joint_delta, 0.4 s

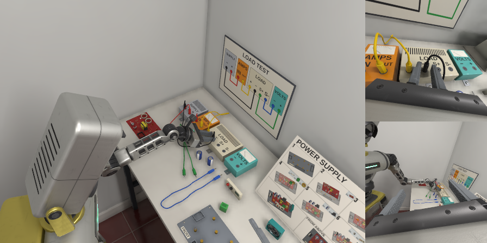R joints 51 36 -13 93 -49 87 -68, 424 -140 1271, -17 98 -7, 90 18 40, 110. L joints 8 27 15 86 -140 37 -17, 568 462 919, 90 8 -42, 9 -100 0, 24. Torso joints 475. Base. Camera 253 -402 1961, 14 68 -72, 98 -20 0

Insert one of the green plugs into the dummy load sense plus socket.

L452513546615500582555500 B500500500
